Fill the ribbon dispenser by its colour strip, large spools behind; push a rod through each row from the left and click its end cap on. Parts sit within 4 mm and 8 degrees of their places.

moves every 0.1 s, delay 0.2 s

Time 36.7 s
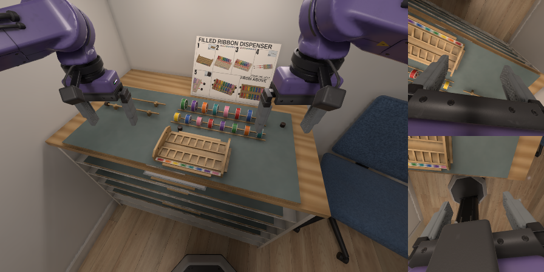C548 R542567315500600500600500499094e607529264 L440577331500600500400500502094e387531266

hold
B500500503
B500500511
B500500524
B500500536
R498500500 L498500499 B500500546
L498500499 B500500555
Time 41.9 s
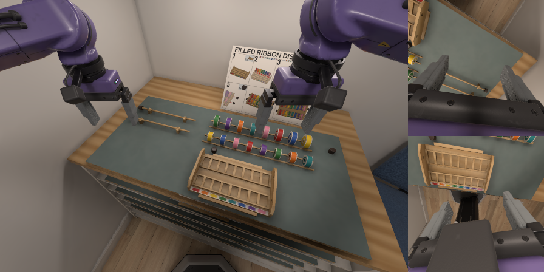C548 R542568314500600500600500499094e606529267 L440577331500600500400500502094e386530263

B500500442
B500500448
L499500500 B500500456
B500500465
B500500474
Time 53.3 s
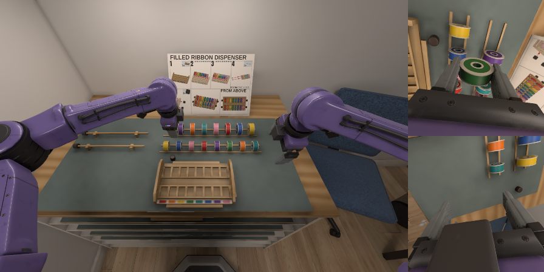C548 R559610334500597526500474597094e624564267 L472621363500596527501473596055e403566301

L536517430e507494503
L528532438e508502505
L517541455e508512506
L508540472
L503533486
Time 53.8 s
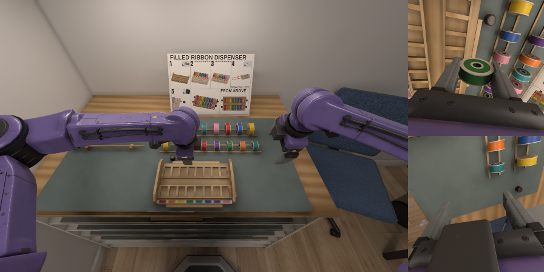C548 R559610334500597526500474597094e624564267 L485625338500596527501473596055e404562301

L501525493
L500514497
hold
hold
hold
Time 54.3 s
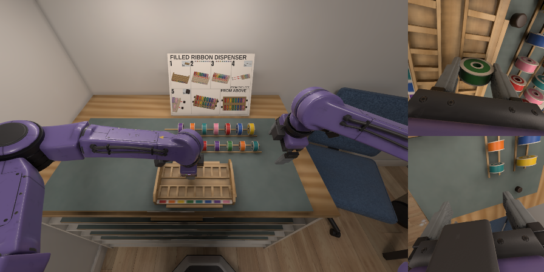C548 R559610334500597526500474597094e624564267 L487638330500597526501474597055e406567302

hold
L500500500500500500511
hold
hold
hold
L500490498
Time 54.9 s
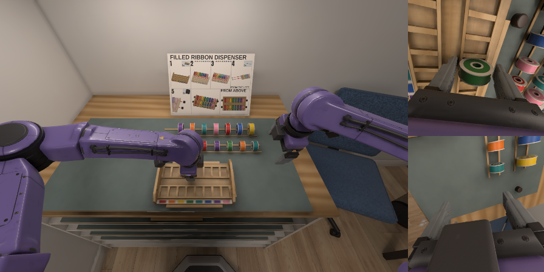C548 R559610334500597526500474597094e624564267 L487638330500597526501474597066e406567302

L500473495e495486496
L497459504e493482494
L491456522e494484494
L485464545500500500503e495493496
L481479563e499502500
L479491573e504510504
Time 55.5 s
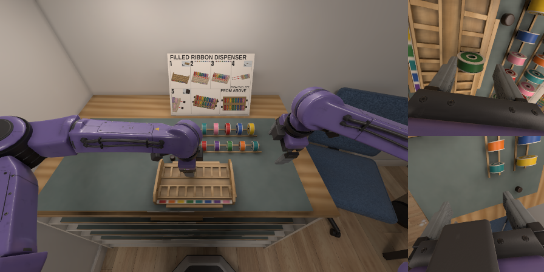C548 R559610334500597526500474597094e624564267 L487630330501596526501474596066e404563301

L478498578e510512507
L478500579e517513510
L477501580e524515513
L480507571
L484517554
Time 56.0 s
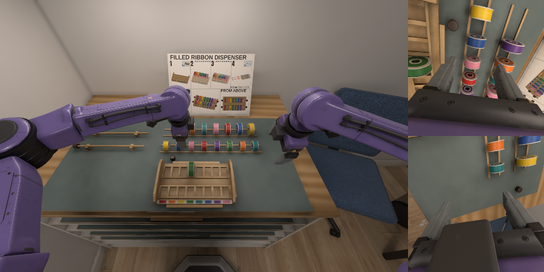C548 R559610334500597526500474597094e624564267 L479623360500597525501475597069e407565302

L490520534
L495514517
hold
hold
hold
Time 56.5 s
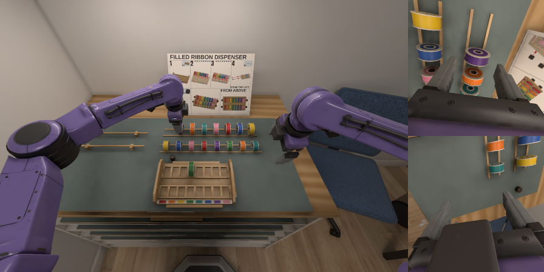C548 R559610334500597526500474597094e624564267 L473628381500597525501475597069e415571306

L500501500
hold
hold
L500513503
L500525506
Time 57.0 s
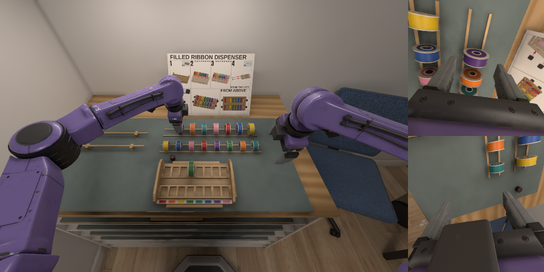C548 R559610334500597526500474597094e624564267 L473628381501597526501474597069e415571306

Re500500500 L500531508e508518503
L500529508
L500522506
L500515504
L500509502500500500500
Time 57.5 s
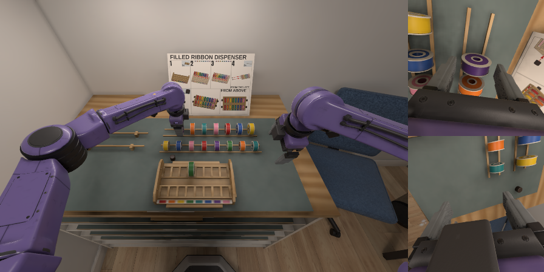C548 R559610334500597526500474597094e624564267 L473637383500597526501474597069e417575307

L500504501
hold
hold
L500500499500500500460
L500500499500500500460
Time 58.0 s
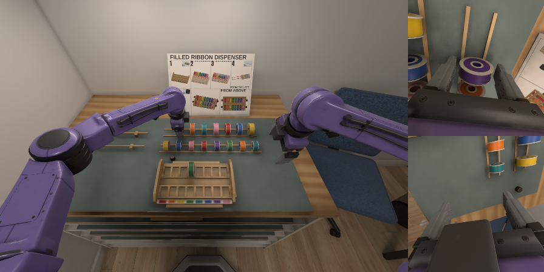C548 R559610334500597526500474597094e624564267 L473641385500597526501474597069e418577307

L500500500500500500460
L500500500500500500490
L500497500500500500490
L500484500500500500490
L499470500
L499461500e497485499
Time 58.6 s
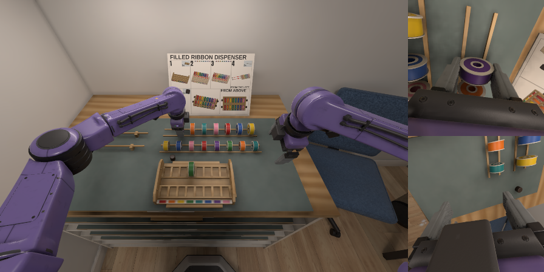C548 R559610334500597526500474597094e624564267 L473641384501597526501474597055e418577307

L500463499
L500474500
hold
hold
hold
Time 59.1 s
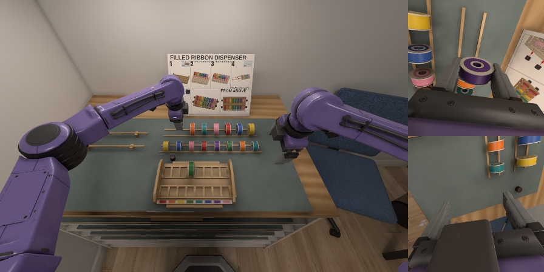C548 R559610334500597526500474597094e624564267 L473629384501597526501474597055e418572307

L500499500
hold
L505496493
L514490481
L525487466
L535488453e495486497
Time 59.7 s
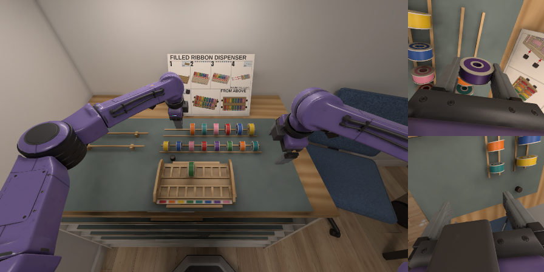C548 R559611334500597526500474597094e624564267 L473627384501597526501474597055e418572307

L541492446e499487498
L544496442e505488500
L545499441e509488501
L546500440e514488502
L546500440e519488503
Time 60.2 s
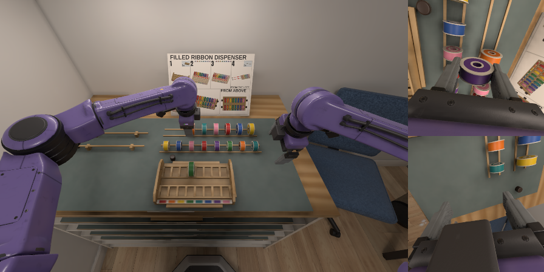C548 R559610334500597526500474597094e624564267 L486623367501596527501473596055e416566306

L546501440e524487503
L542509442e524490503
L534523446e522500504
L523533456
L512536470
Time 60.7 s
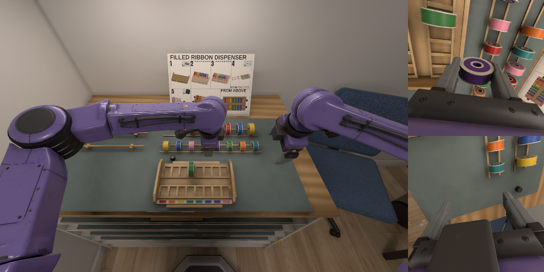C548 R559610334500597526500474597094e624564267 L503623345500596526501474596055e424561307

L505532483
L501525492
L500517496
hold
hold
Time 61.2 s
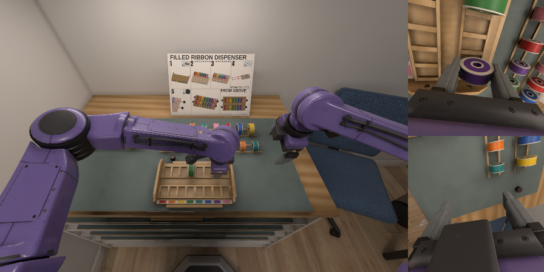C548 R559610334500597526500474597094e624564267 L510636330500597526501474597055e429564308

hold
hold
L500500500500500500511
hold
L500500500
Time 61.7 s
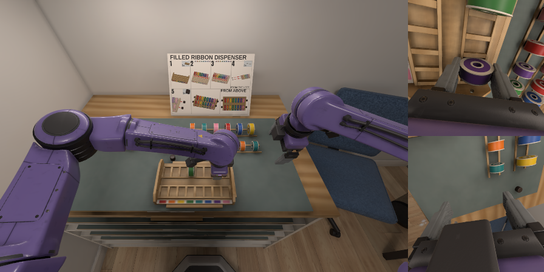C548 R559610334500597526500474597094e624564267 L510638330500597526501474597055e429565308

hold
L500498500
L500484497e498495499
L498468496e495486497
L493458506e489481495
L486457521500500500503e485482494
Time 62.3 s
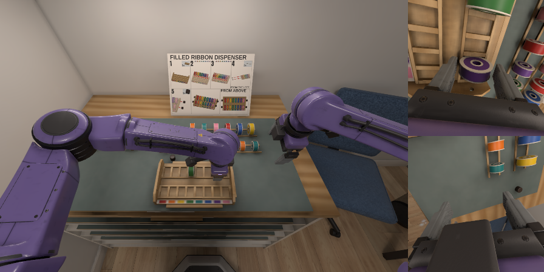C548 R559610334500597526500474597094e624564267 L510636329500597526501474597066e429565308

L479469540e483494496
L473483554e484504498
L471494563e487513500
L469499565e491515501
L469500566e495514501
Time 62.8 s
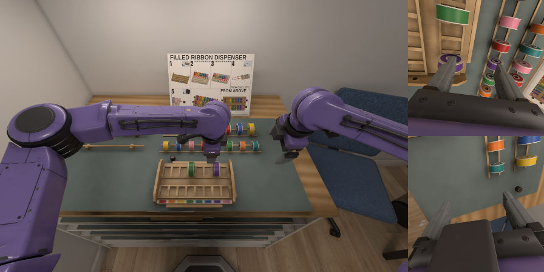C548 R559610334500597526500474597094e624564267 L504623342501597525501475597069e423560307

L469501566e500515502
L469502566e506513503
L470505564e511516504
L477512551
L484518535
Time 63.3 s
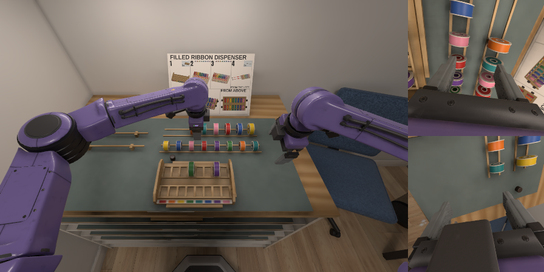C548 R559610334500597526500474597094e624564267 L492623369501597525501475597069e422566307

L492517519
hold
hold
hold
L500500500
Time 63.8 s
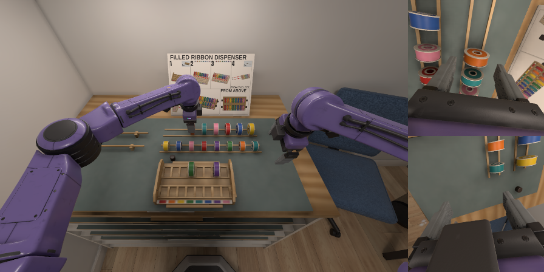C548 R559610334500597526500474597094e624564267 L486628381501597525501475597069e426571309

hold
L500507502
L500519505
L500528507
L500530508
L500525507
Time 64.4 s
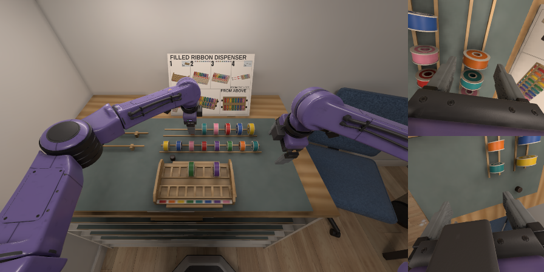C548 R559610334500597526500474597094e624564267 L487632382500597525501475597069e427573309

L500519505
L500512503
Le501508500
hold
hold
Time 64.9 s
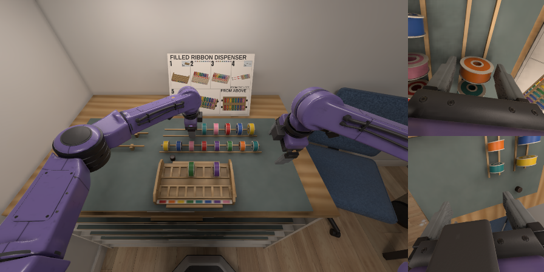C548 R559610334500597526500474597094e624564267 L487640384500597525501475597069e430577309

hold
hold
L500500500500500500460
L500500500500500500460
L500500500500500500460
L500500500500500500490
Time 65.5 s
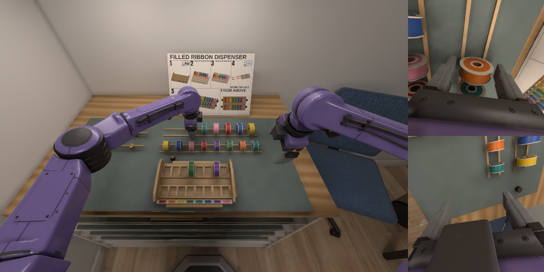C548 R559610334500597526500474597094e624564267 L487640384501597526501474597067e429578309

L500492499500500500490
L500477500500500500490
L500465500
L500460500
L500468499
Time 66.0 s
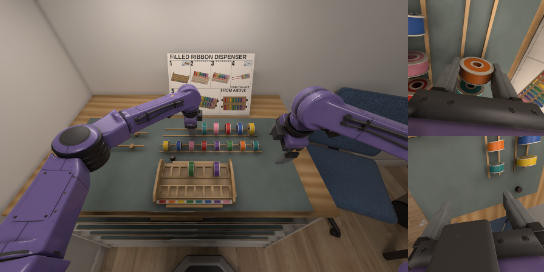C548 R559610334500597526500474597094e624564267 L487637384501597526501474597055e429577309

L500480499
hold
hold
hold
L496499484e483500498
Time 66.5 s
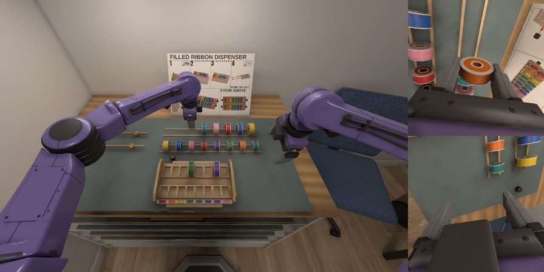C548 R559610334500597526500474597094e624564267 L487627384501597526501474597055e429571309

L491499466e464496493
L485499448e449493488
L482500436e446491484
L481499429e447488480
L481500426e451489478
